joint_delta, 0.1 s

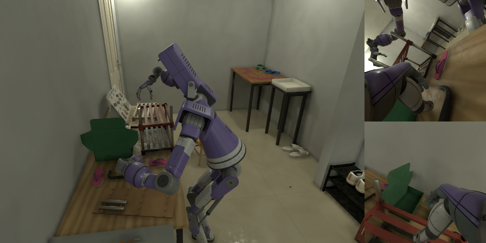R joints 71 74 -15 99 98 -84 7, 473 -349 370, -8 29 -95, 95 32 1, 71, tips 15 4 125, 21 89 125, 4 90 125, -12 90 121. L joints 45 49 -33 101 109 -65 -104, 420 120 89, 28 -45 -85, 40 86 -33, 30, tips 15 -24 124, 21 -69 126, 4 -69 125, -13 -70 121. Torso joints 431. Base. Camera -31 1221 955, 13 -89 -43, -99 -14 -1

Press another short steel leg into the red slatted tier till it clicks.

R500500500500500500500501t500499500m500501500r500500500 L581457477325529395499501t500500500i499500500m500500500r500499500 B500500500
